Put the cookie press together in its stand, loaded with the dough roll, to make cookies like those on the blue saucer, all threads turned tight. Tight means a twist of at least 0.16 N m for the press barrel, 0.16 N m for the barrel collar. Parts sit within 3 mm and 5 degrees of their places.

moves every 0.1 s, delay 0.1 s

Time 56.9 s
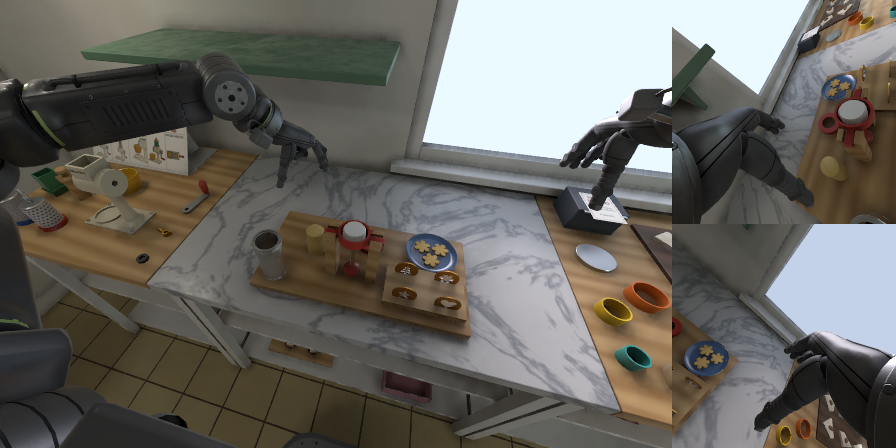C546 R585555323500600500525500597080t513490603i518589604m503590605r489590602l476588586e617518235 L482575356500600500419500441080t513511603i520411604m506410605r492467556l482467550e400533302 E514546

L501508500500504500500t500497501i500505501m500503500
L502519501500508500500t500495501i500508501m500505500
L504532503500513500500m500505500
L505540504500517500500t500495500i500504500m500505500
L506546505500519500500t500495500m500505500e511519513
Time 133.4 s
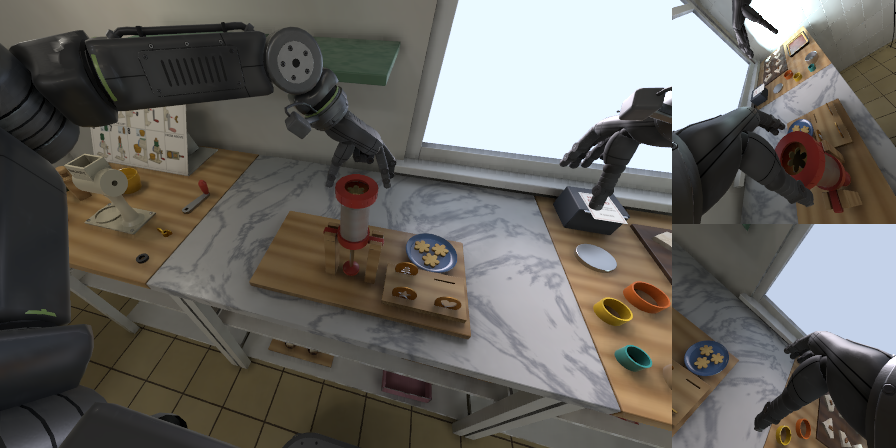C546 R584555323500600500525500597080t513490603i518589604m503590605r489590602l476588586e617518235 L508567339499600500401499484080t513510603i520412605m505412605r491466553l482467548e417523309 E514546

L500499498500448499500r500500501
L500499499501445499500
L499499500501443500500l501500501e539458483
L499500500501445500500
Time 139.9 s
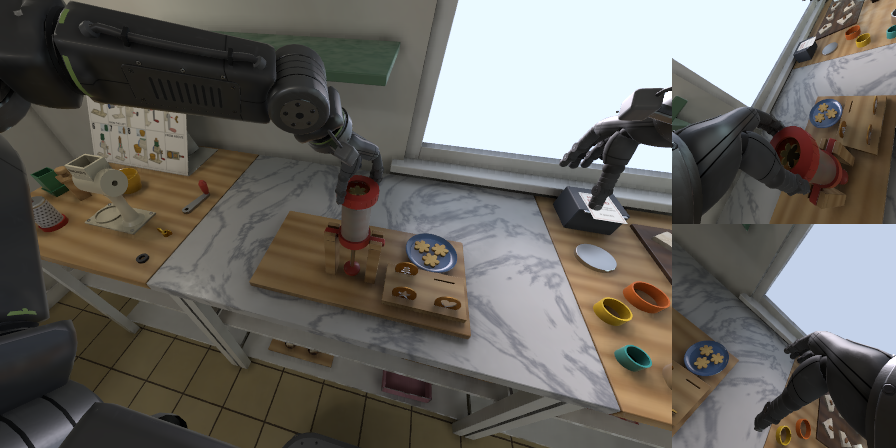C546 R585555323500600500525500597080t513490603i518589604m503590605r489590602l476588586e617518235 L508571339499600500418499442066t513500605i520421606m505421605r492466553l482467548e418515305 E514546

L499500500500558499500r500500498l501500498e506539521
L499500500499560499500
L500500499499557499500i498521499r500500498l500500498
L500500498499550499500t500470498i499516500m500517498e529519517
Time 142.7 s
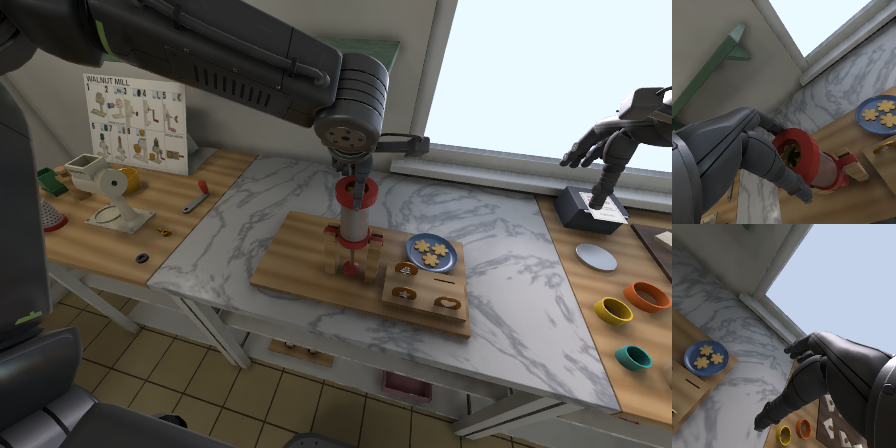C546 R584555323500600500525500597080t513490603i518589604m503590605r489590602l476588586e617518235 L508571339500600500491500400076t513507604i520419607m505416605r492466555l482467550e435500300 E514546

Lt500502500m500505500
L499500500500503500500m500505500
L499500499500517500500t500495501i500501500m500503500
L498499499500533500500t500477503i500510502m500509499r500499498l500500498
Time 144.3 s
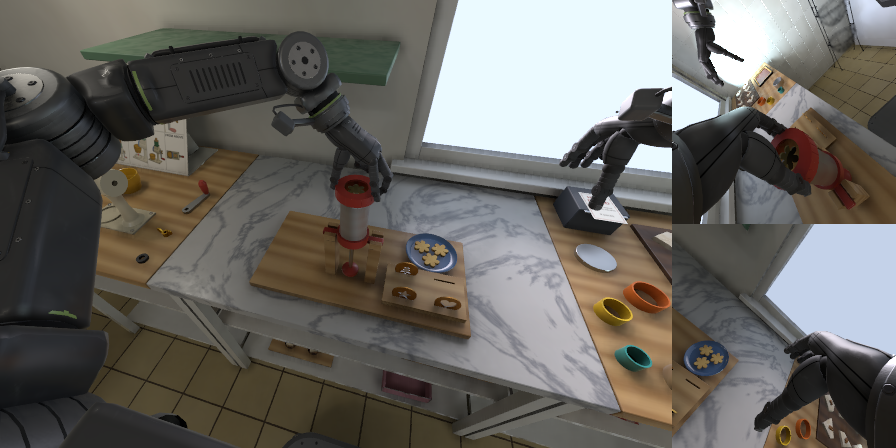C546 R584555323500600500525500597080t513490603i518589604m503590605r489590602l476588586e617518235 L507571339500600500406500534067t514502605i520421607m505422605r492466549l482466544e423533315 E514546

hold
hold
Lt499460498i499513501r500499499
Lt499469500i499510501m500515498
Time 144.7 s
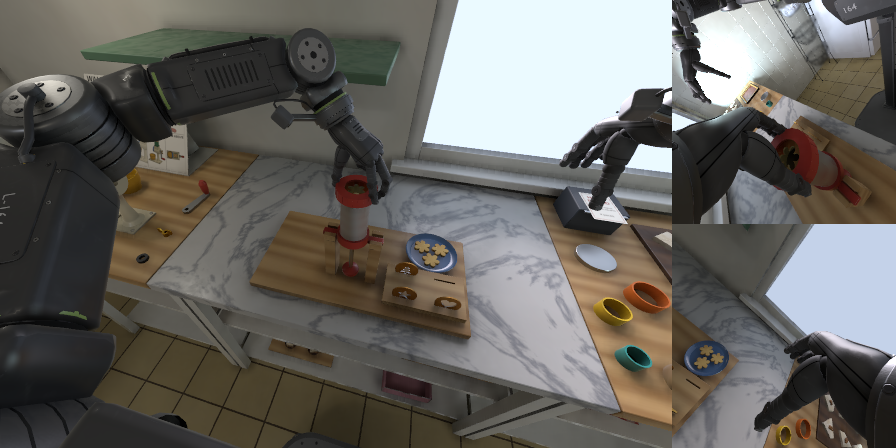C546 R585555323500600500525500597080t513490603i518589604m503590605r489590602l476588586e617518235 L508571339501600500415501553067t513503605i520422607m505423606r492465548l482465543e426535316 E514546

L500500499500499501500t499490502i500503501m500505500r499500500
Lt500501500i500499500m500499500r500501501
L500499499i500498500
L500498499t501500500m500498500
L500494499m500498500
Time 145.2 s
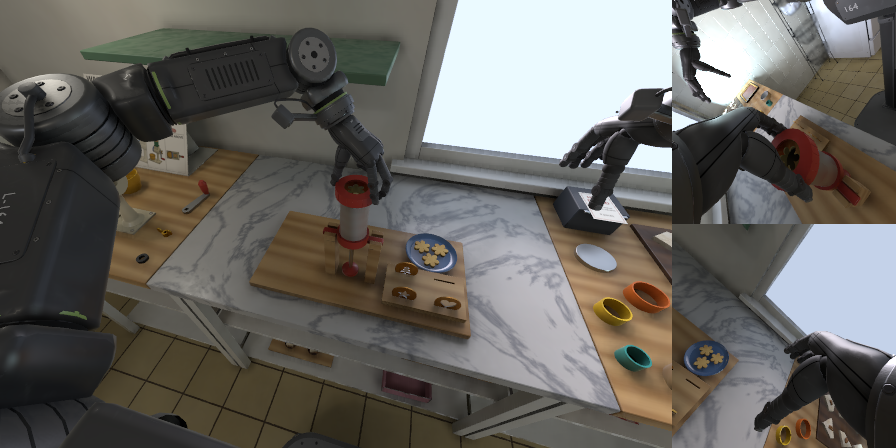C546 R584555323500600500525500597080t513490603i518589604m503590605r489590602l476588586e617518235 L508571339500600500415500552073t513507605i520421607m505421606r492466548l482465543e426534316 E514546

L500491499500497500500t500501500i500499500m500497500
L499490498500484500500
L499491499500468500500e480485488
L498494499501453500500i500497499m500496500r500500502l500501502e473478482
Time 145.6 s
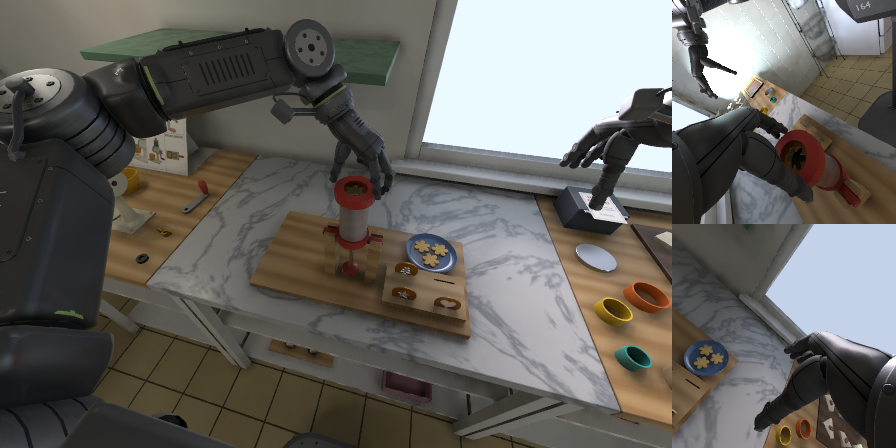C546 R584555323500600500525500597080t513490603i518589604m503590605r489590602l476588586e617518235 L508569339500600500411500547075t514507604i520420607m505419606r492466548l482465543e425533316 E514546

L498497499501444500500t500501500i500494499m500493500l500502503e475471478
L498498498500442499500t499502499i500493498r500500504l501502503
L499499498500444498500l501501504e494461477
L500499499500447499500i500497499
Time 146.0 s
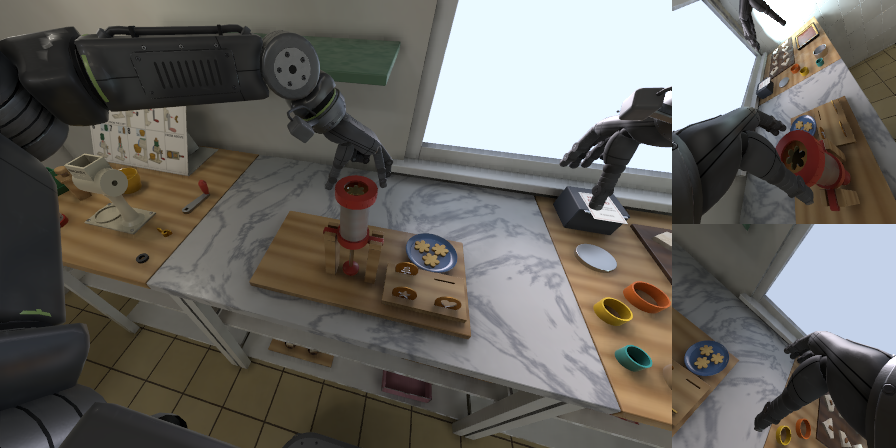C546 R585555323500600500525500597080t513490603i518589604m503590605r489590602l476588586e617518235 L507568339499600500403499476080t513509604i520414605m505412606r492466551l482467546e416523309 E514546

L500499499500448499500i500498499r500500502
L500499499500445500500l500500501
L500499499500443500500r500500502l500500501e539458484
L499500499501445500500l500500501e543468489
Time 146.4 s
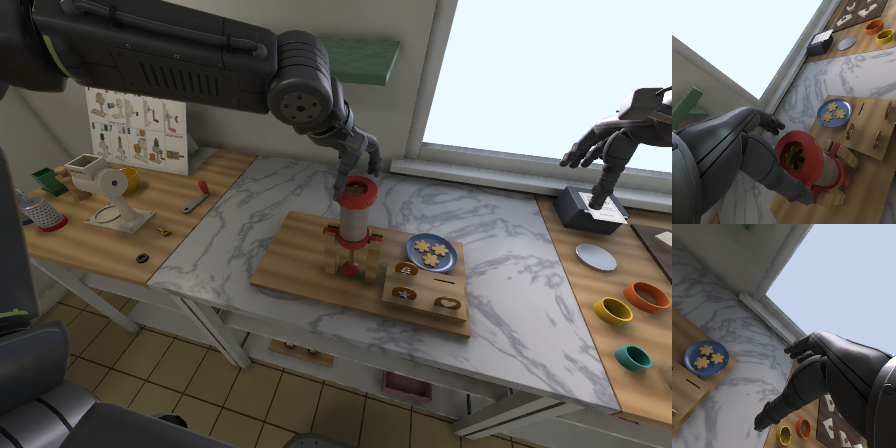C546 R585555323500600500525500597080t513490603i518589604m503590605r489590602l476588586e617518235 L507568339500600499432499427080t512509603i520412605m505412606r492466554l482467549e420508301 E514546

L499502499501451500500e538483498
L499506500501467500500
L499509500501482500500t500493501i500506501m501502499
L499509499t500491501i500508501m501504499
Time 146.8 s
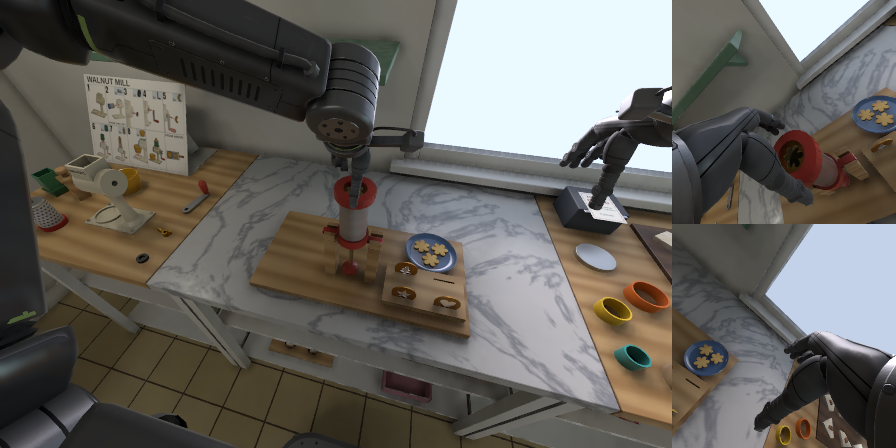C546 R584555323500600500525500597080t513490603i518589604m503590605r489590602l476588586e617518235 L507569339500600500488500401080t512509603i520412604m505412606r492466555l482467550e432500299 E514546

L499506498500499501500t500492501i500507501m500504500
L499503499i500506500m500506500r500500501
L499501499500500500500t500501500i500502500m500506500
Li500499500m500505500
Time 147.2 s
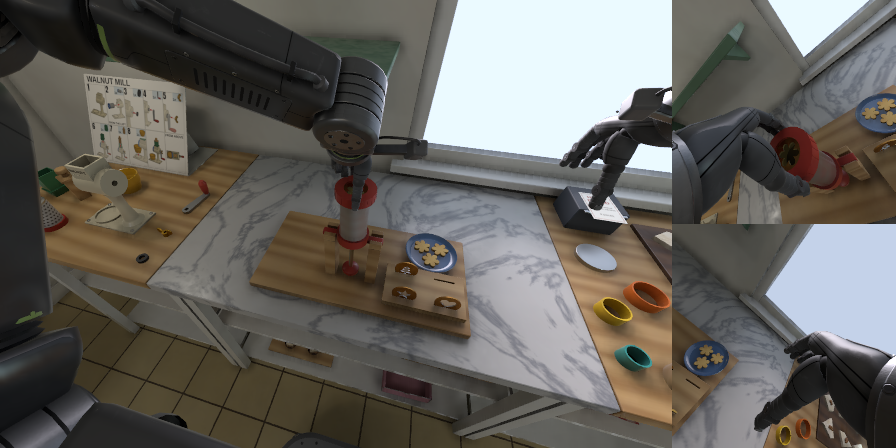C546 R584555323500600500525500597080t513490603i518589604m503590605r489590602l476588586e617518235 L507571339500600500490500400070t513502604i520420605m505418605r492466555l482467550e435500300 E514546

L499500500500503500500i500499500m500505500
L499500499500517500500t501483501i500509501m500506500r500500499l500500499
L499499499500532500500t501467498i499517500m500513499r500500497l500500498
L499499498500547500500t502456494i499522500m500519498e461524507
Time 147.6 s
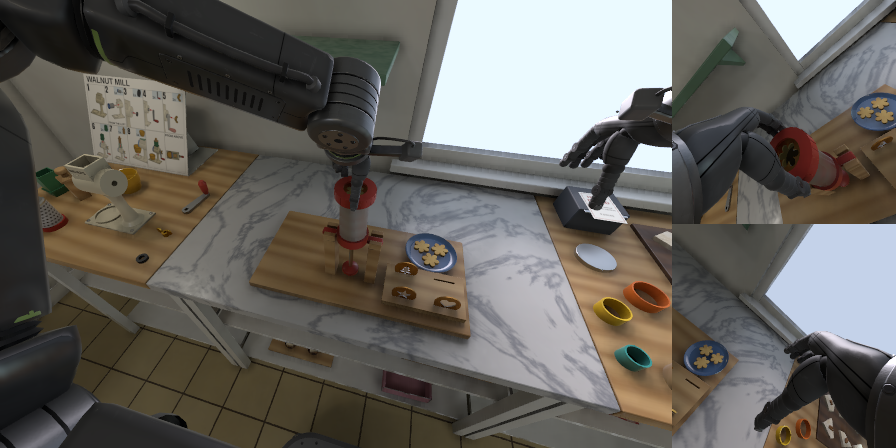C546 R584555323500600500525500597080t513490603i518589604m503590605r489590602l476588586e617518235 L507571339500600500479500402067t513501604i520421605m505421605r492466555l482467549e433501300 E514546

L499500499500555500500i499521499m500520497l501500498
L499500499500557499500t502458493i498522499m500521497r500500498l501499498
L499500500500555499500i498523499r500500498
L499500500500554499500r500500498l500500498
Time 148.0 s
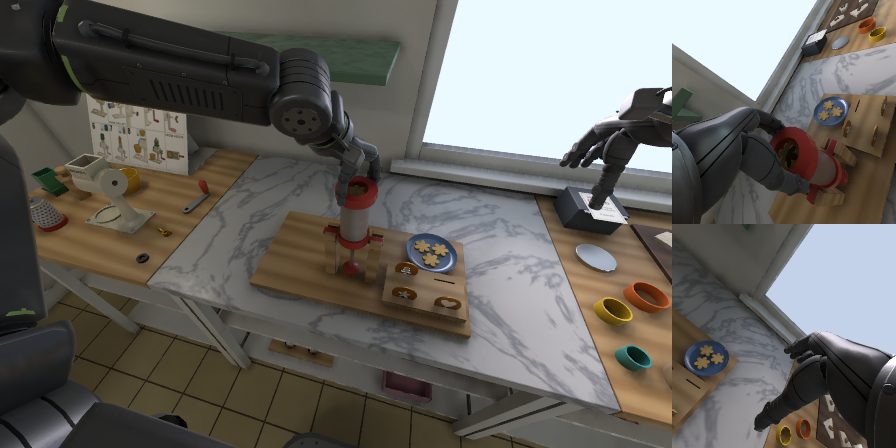C546 R585555323500600500525500597080t513490603i518589604m503590605r489590602l476588586e617518235 L508571339499600500423499436065t513500605i520422605m505421605r492466552l483467547e420512303 E514546

L500500500500554499500r499500498l500500498e495540519
L500500500499557499500
L500500499499560499500r500500498l500500498
L501500499499558499500e528529522
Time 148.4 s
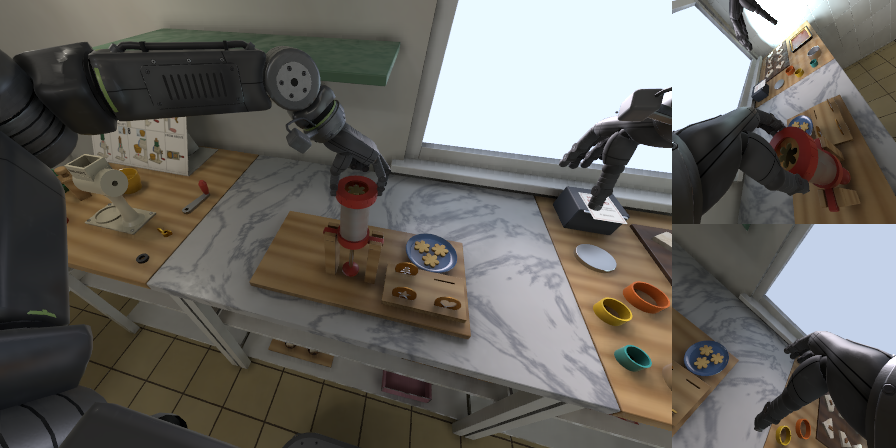C546 R585555323500600500525500597080t513490603i518589604m503590605r489590602l476588586e617518235 L507572339499600500401499490065t513500605i520422605m505421605r492466550l482466545e416526310 E514546

L501500498499550499500t501468497i498517500m500516499l500500499
L501499498499533499500t500489501i499506501m500506500l500500501
L501499497500517500500t500501500i500499500m500499500r499500501
L500499498500505500500i500499500m500499500
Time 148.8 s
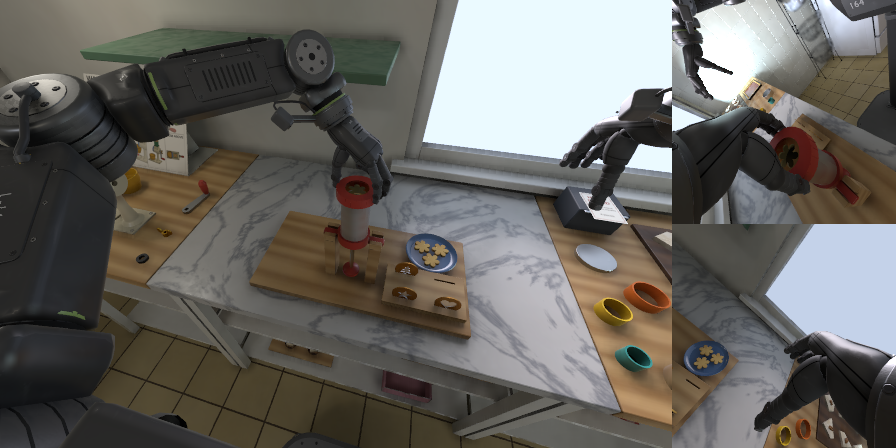C546 R584555323500600500525500597080t513490603i518589604m503590605r489590602l476588586e617518235 L507572339500600500414500551067t514501605i520421606m505421605r492466549l482467544e425534316 E514546

L500498498t499501500i500498500m500498500
L499494498500499500500i500497500m500497500
L500491498500496500500t499504500i500495500m500494500r500500501l500500501
L500490499500483501500t499507499i500493499m500493500r500500503e491490494
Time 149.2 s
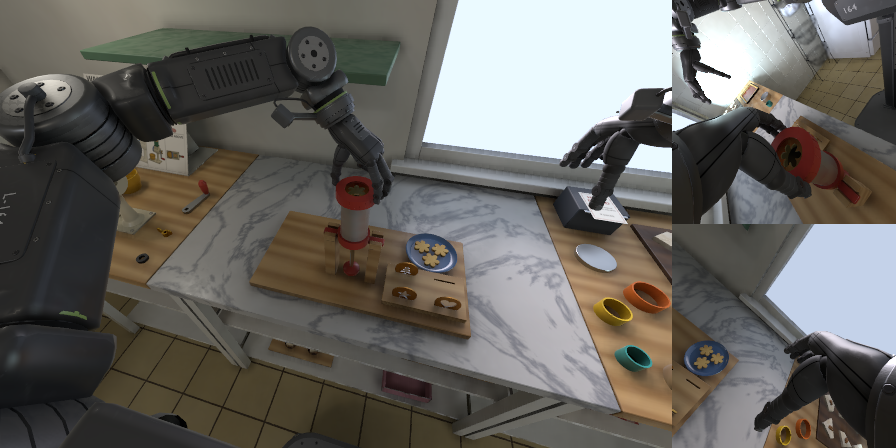C546 R584555323500600500525500597080t513490603i518589604m503590605r489590602l476588586e617518235 L508570339501600500415500552073t513504604i520418605m505418605r491466550l482467545e426535316 E514546

L499491499500467501500t500505499r500500503l500500501e481484488
L498494499500452500500m501497500r500500503l500500501e474478482
L499497498500444499500r500499503l501500501e476472479
L499498498500443499500r500500502l501500501
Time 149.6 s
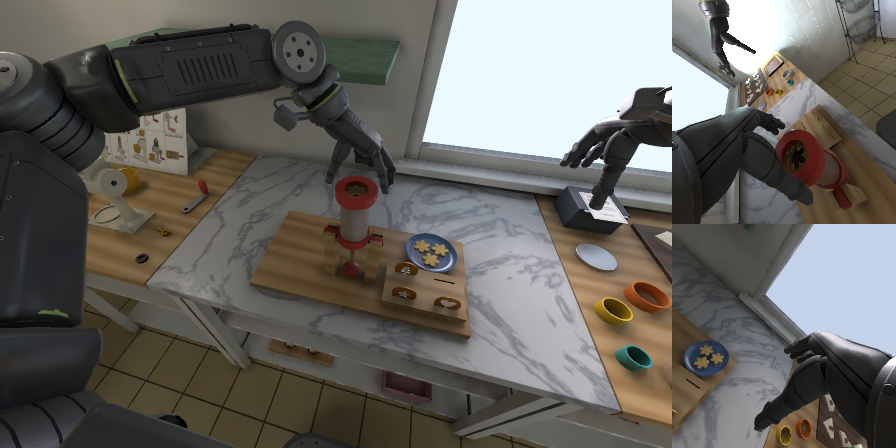C546 R584555323500600500525500597080t513490603i518589604m503590605r489590602l476588586e617518235 L507568339499600500402499520080t513509604i520412605m505412605r491466553l481467546e420529312 E514546

L500498498500445499500r500500502l500500501
L500499499500447499500l500500501e506458479
L500499499500447499500l500500501
L500499499500445500500l500500501
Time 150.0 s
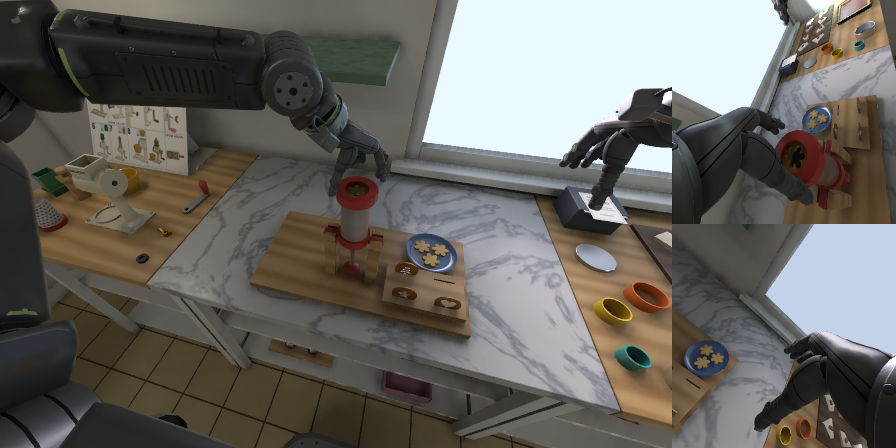C546 R585555323500600500525500597080t513490603i518589604m503590605r489590602l476588586e617518235 L508568339499600500416499446080t513509604i520412605m506411605r491466555l482467548e416516305 E514546

L500499499501443500500l500500501e540458483
L500500499501445500500l500500501e541472492
L500502499501451500500
L500506500501467500500l501500501
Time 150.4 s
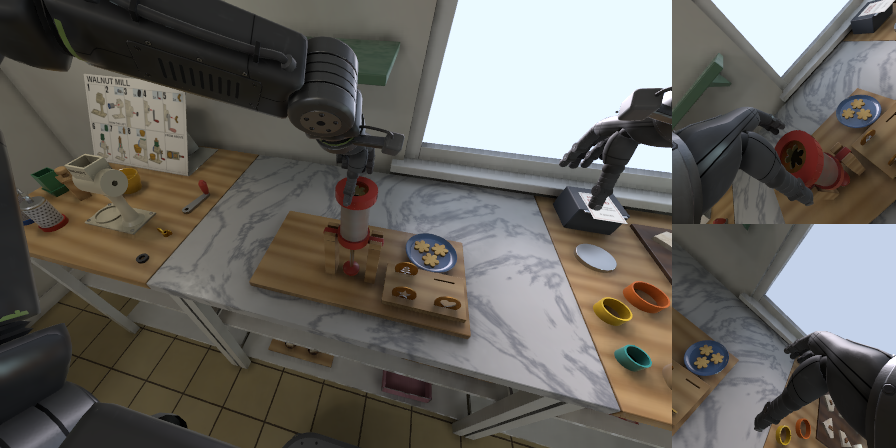C546 R584555323500600500525500597080t513490603i518589604m503590605r489590602l476588586e617518235 L507568339500600499469500405080t513509604i520412605m506411605r491466555l481467549e428502299 E514546

L499510500501482500500t500494501i500505501m500503500
L498509499500494500500t500492501i500507501m500505500
L498506498i500507501
Lt500495500i500505500m500505500
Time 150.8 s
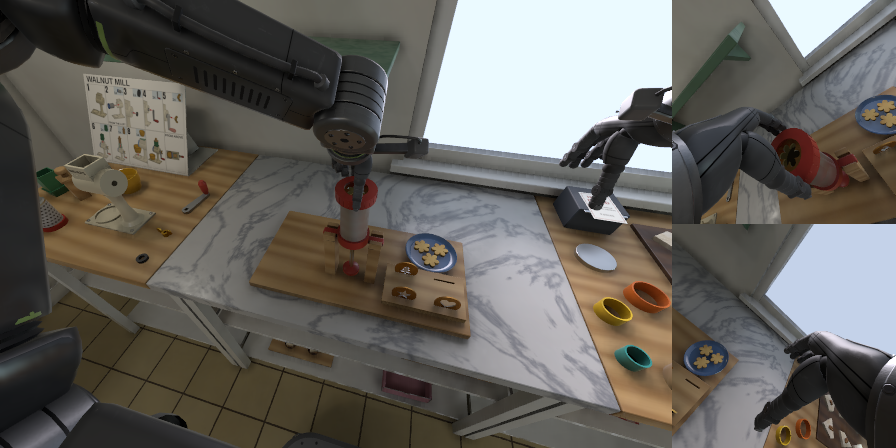C546 R584555323500600500525500597080t513490603i518589604m503590605r489590602l476588586e617518235 L507571339500600500491500400074t513503605i520418606m506415605r491466556l482467549e435500299 E514546

Lt500501500i500504500m500505500
Li500499500m500505500
L499500500500503500500m500505500
L499500499500516500500m500505500
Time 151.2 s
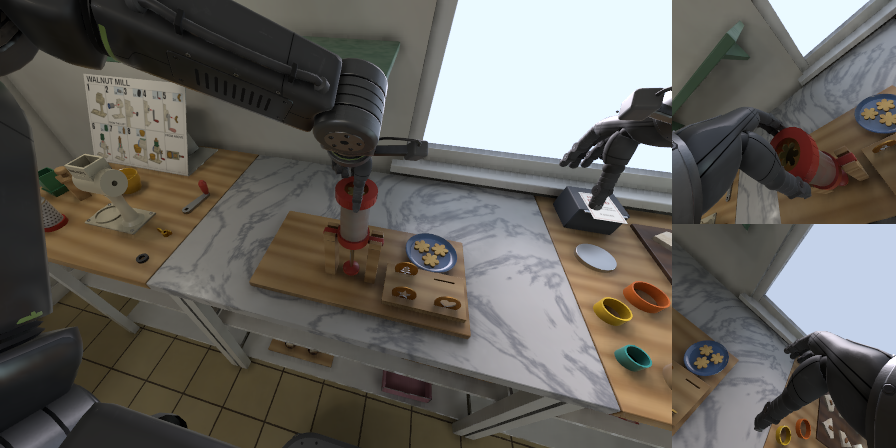C546 R584555323500600500525500597080t513490603i518589604m503590605r489590602l476588586e617518235 L508571339500600500491500400071t513504604i520420605m505420605r491466556l482467549e435500300 E514546

L499499499500532500500t500485502i499507501m500506500r500500499
L499499499500547500500t501468500i499516501m500512499r500500497l500500498
L498500499500556500500t502457495i499521500m500519498e459532510
L498500500500557499500m500521497
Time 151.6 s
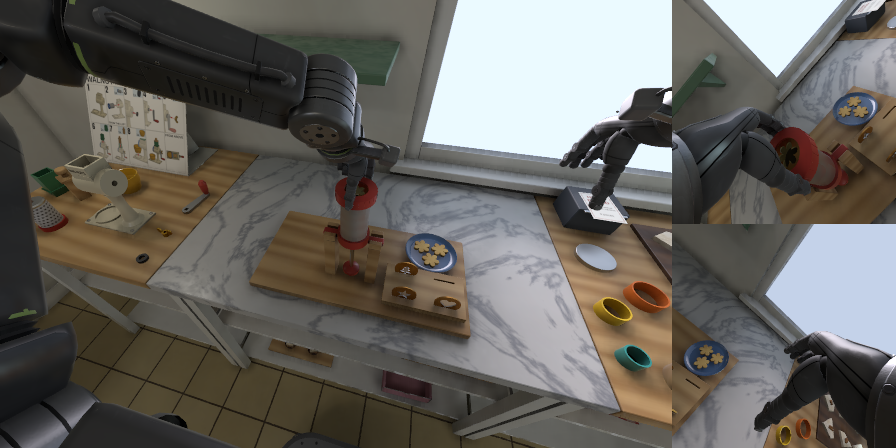C546 R584555323500600500525500597080t513490603i518589604m503590605r489590602l476588586e617518235 L508572339499600499458499409067t513501605i520422606m505421605r491466555l482467549e427505302 E514546

L499500500501555499500r500500498l501500498
L499500500500553499500t500461494r500500498
L499500500500554499500r500500498l500500498
L499500500500557499500e505541521
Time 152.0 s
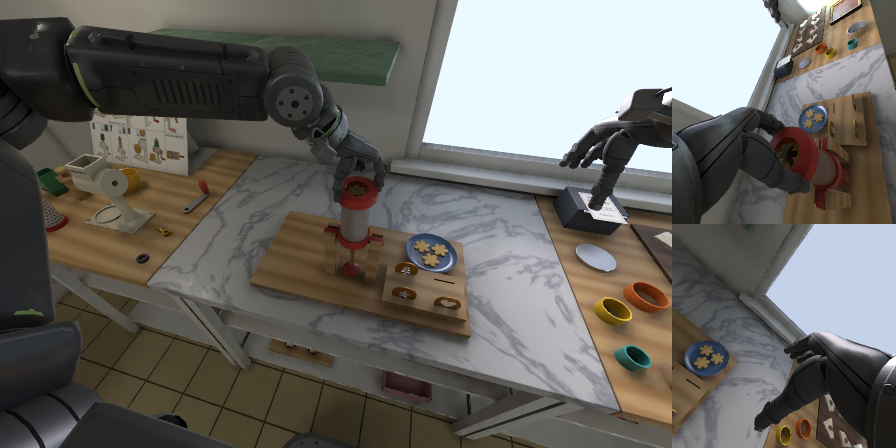C546 R585555323500600500525500597080t513490603i518589604m503590605r489590602l476588586e617518235 L508572339499600500407499464065t514500605i520422606m505421605r492466551l483467546e416519306 E514546

L499500500499560499500r500500498l500500498
L500500499499558499500
L500500498499550499500e530520518
L500500498499532499500r500499498l500499499
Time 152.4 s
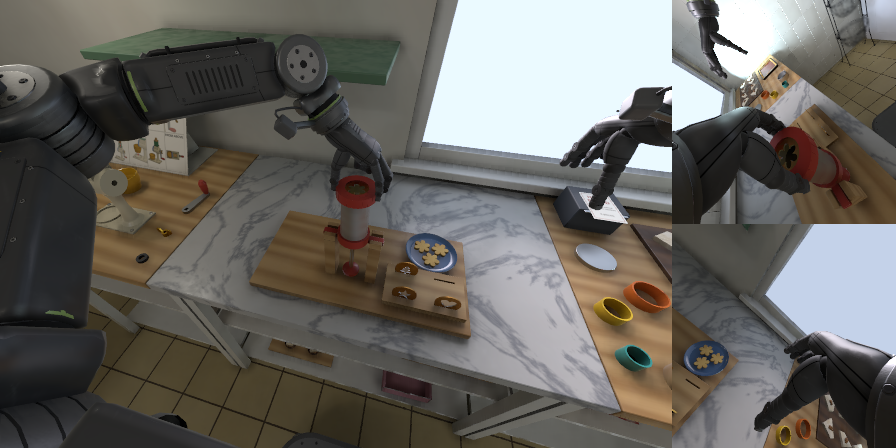C546 R584555323500600500525500597080t513490603i518589604m503590605r489590602l476588586e617518235 L507572339499600501406499534065t513500605i521422606m505421605r492467549l482467544e420532314 E514546

L500499498499516499500
hold
L500499498500501500500
hold
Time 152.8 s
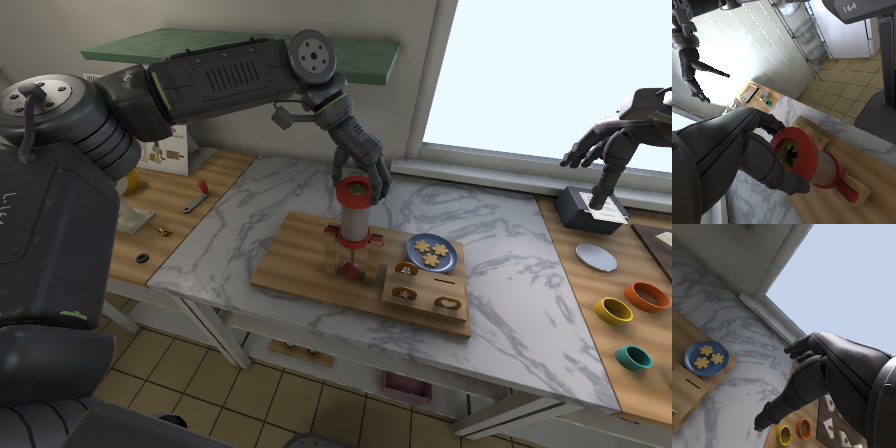C546 R584555323500600500525500597080t513490603i518589604m503590605r489590602l476588586e617518235 L507572339500600500415500553065t513500605i521422606m505421605r492466548l482466543e426535316 E514546

Lt500470498i498515500m500516498r500499499
Lt500490501i499505501m500506500r500499500
L500499499500499500500t500501500i500499500m500499500r500501500
Lt500501500i500499500r500501500
L499498499500500500500t500501500i500498500m500498500
L499494499t500501500i500497500m500497500
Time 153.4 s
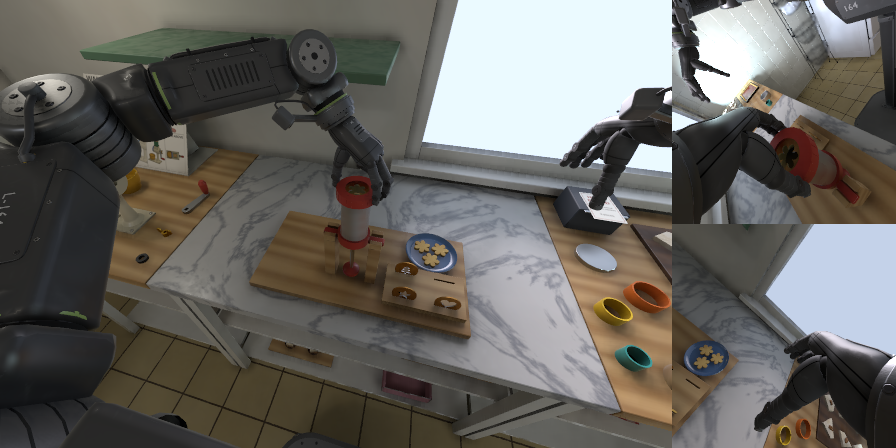C546 R584555323500600500525500597080t513490603i518589604m503590605r489590602l476588586e617518235 L508572339500600500415500552069t513503605i520421606m505420605r492466548l482466543e426534316 E514546

L499491499500497500500t500504500i500495500m500493500r500500501l500500501
L500490498500483500500t500505499i500494499m500493500r500500503l500500502
L499491498500468500500t500504499r500500506l500501502e480485488
L499494499500453500500t500503499i499497499l501501505e474477482
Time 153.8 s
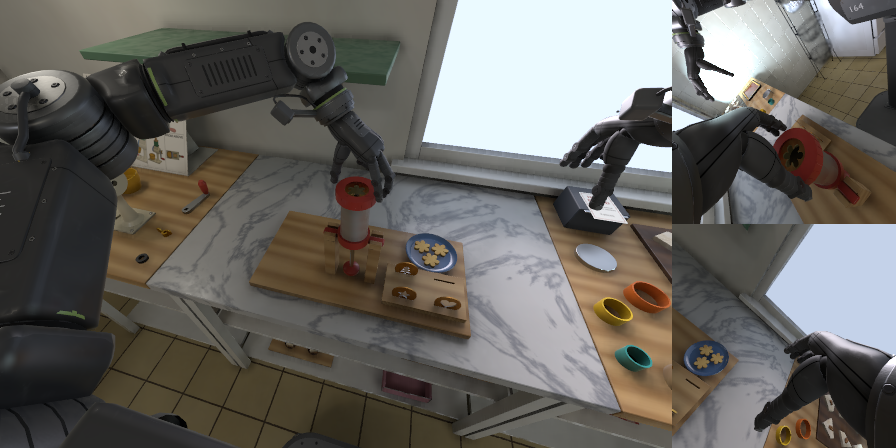C546 R584555323500600500525500597080t513490603i518589604m503590605r489590602l476588586e617518235 L508569339500600500411500546080t513507604i521415606m505413606r492466549l482466544e424533316 E514546

L498497499500444500500
L499498498500442499500r500500502
L500499498500444499500r500500502e495461478
L500499499500447499500l500500501
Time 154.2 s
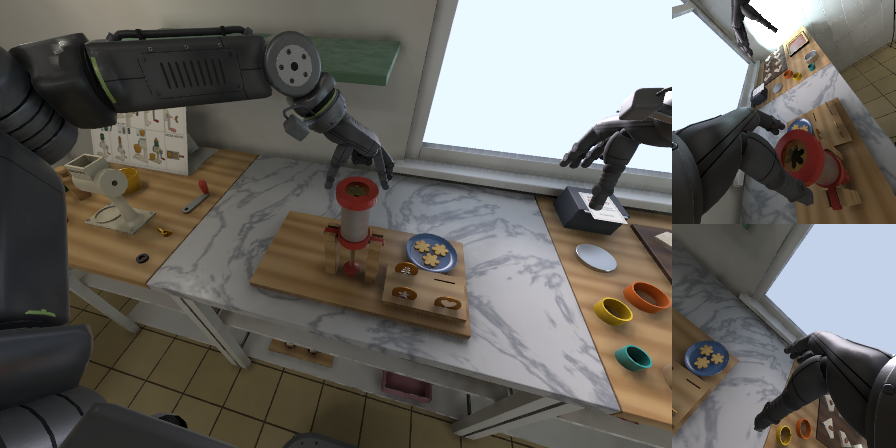C546 R585555323500600500525500597080t513490603i518589604m503590605r489590602l476588586e617518235 L508568339499600500401499484080t513509603i520412605m505412606r492466554l482467549e416523309 E514546

L500499499500448499500
L500499498501445500500e529456481
L500499499501443500500
L500500500501445500500e540473494
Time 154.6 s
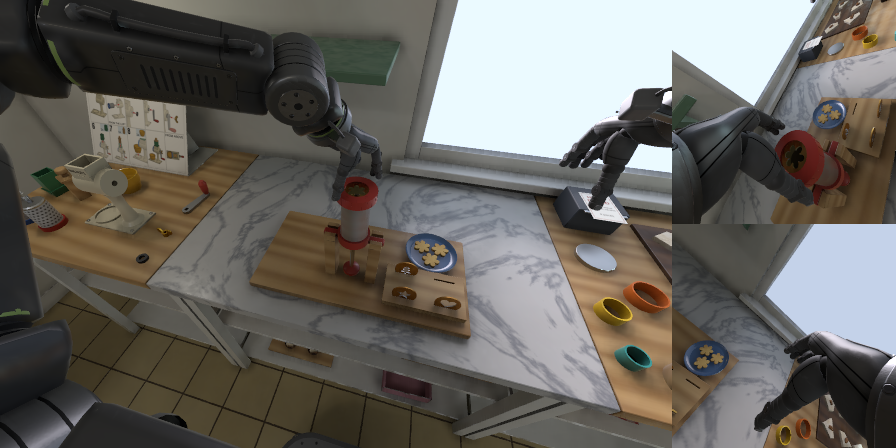C546 R585555323500600500525500597080t513490603i518589604m503590605r489590602l476588586e617518235 L508568339500600499432499427080t513510603i520412605m505412606r492466555l482467550e421508301 E514546

L500502500501451500500
L500506500501467500500
L499510499500482500500t500493501i500503501m500502500
L498509499500494500500t500491501i500505501m500504500
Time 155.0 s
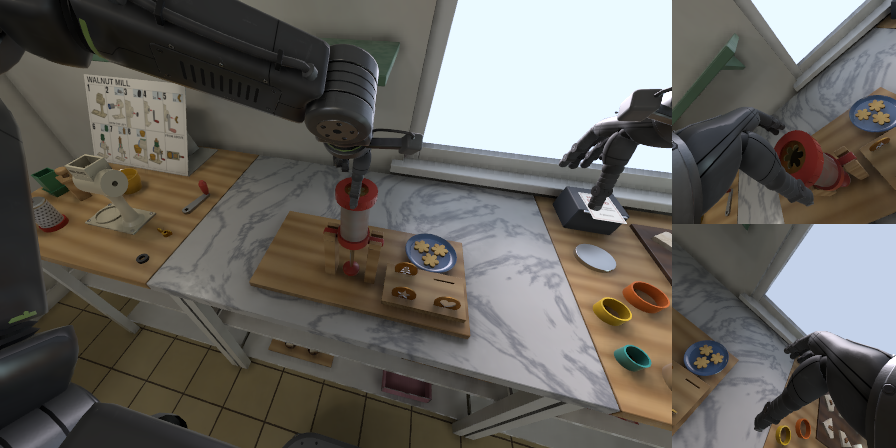C546 R584555323500600500525500597080t513490603i518589604m503590605r489590602l476588586e617518235 L508569339500600500481500402080t513510603i520412605m505412606r492466556l482467550e433500300 E514546

L498506499t500492501m500504500
Lt500494501i500503500m500504500
Lt499500500i500503499m500504500
Li500502500m500505500
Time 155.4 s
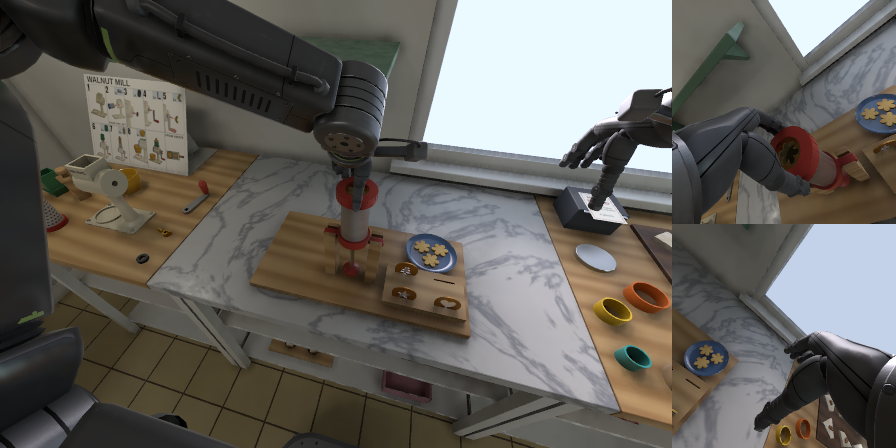C546 R584555323500600500525500597080t513490603i518589604m503590605r489590602l476588586e617518235 L508572339500600500490500400072t513501605i519417606m505416605r492466556l482467550e435501300 E514546

L499500499500503500500t500501500i500498500m500505500
L499500499500514500500m500505500
L499500499500528500500t500492501i500504500m500502500
L499500499500542500500t500475500i500513501m500509499r500500498l500500498e465520505
